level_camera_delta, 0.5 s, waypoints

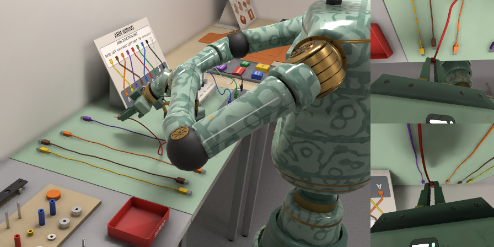R -153 654 1318, -68 70 21, -17 13 -98, 11. L 54 627 1058, 10 99 -12, 63 2 77, 11. Base. Camera 729, 3 45 89, 100 -7 0

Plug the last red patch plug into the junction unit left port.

R537458526566436476489 L454482534521479532489
